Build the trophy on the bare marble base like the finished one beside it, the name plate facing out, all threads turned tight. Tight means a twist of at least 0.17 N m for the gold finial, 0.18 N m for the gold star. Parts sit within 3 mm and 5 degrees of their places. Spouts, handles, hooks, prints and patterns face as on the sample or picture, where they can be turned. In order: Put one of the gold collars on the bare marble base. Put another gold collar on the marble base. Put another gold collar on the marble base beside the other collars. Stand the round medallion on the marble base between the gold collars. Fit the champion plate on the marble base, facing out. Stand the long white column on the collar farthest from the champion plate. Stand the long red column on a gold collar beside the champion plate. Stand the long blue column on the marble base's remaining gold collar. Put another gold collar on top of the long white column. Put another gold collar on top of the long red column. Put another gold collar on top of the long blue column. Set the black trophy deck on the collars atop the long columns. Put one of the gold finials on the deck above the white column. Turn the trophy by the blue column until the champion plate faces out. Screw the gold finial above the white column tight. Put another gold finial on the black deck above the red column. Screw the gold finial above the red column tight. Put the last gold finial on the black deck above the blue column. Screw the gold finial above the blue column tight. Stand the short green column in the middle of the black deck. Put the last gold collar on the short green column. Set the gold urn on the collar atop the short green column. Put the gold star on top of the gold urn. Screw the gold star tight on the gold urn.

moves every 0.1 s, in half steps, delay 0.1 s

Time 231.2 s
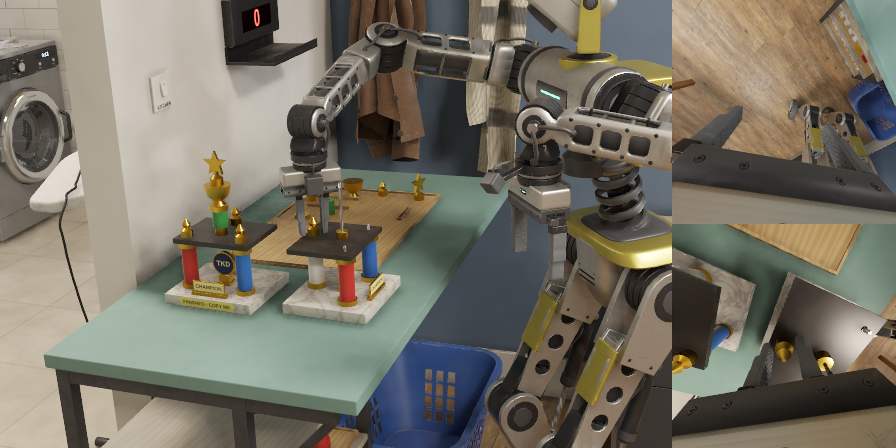C519 R482661698500600500597500522032e520584754 L570641596500600500473500596110e636596571

R500498500500416500500
R500500500500400500500
R500502500500398500500
R500500500500398500500
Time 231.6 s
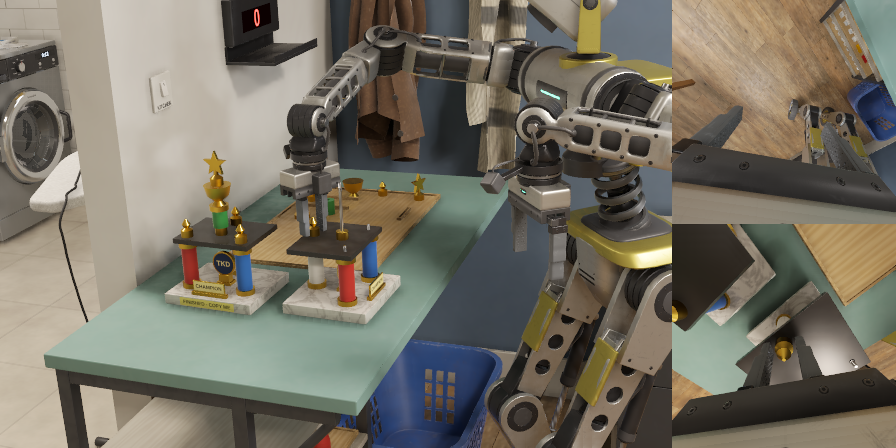C519 R482661698500600500569500573032e520585755 L570641596500600500473500596110e637596571

R500500500500400500500e501502504
R500500500500400500500
R500500500500398500500
R500500500500398500500
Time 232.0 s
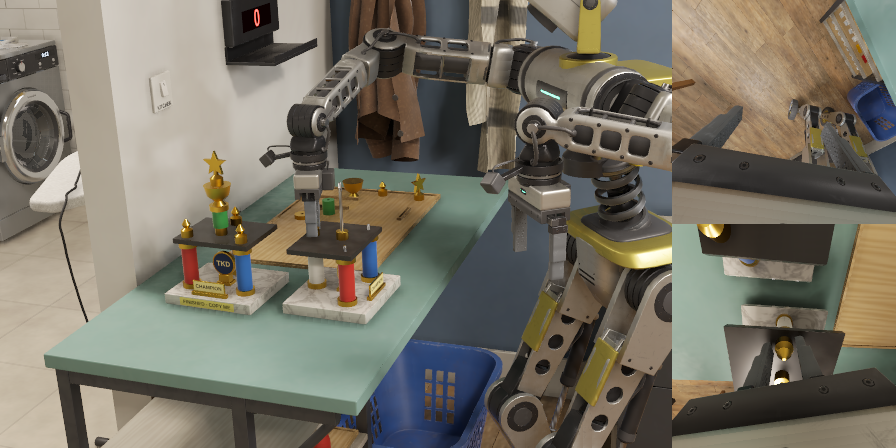C519 R482661697500600500500500600032e520587756 L570641596500600500473500596110e637596571

R500500500500406500500
R500500500500442500500
R500500500500478500500
hold
